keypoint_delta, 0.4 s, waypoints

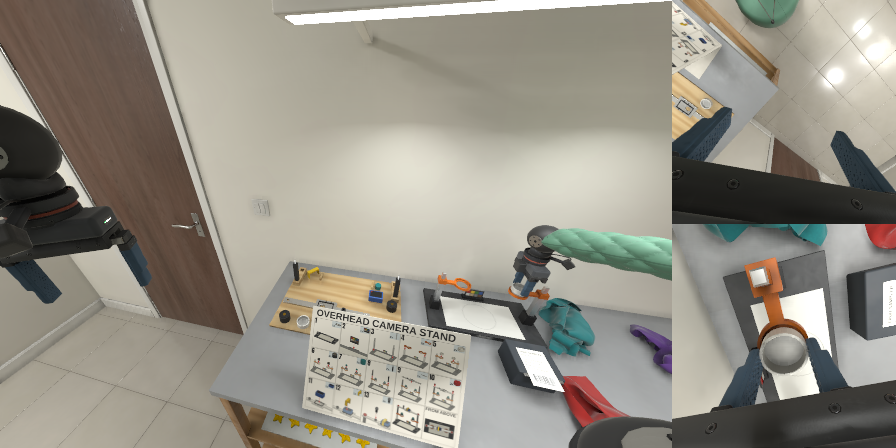R 670 604 589, 4 100 -1, -22 0 -98, 48. L -372 258 256, 0 100 0, -96 0 -29, 110. Base. Camera 796, 0 50 87, 100 0 0

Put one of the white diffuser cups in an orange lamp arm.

R502504499496501491500501511 L500500500500500500500500500
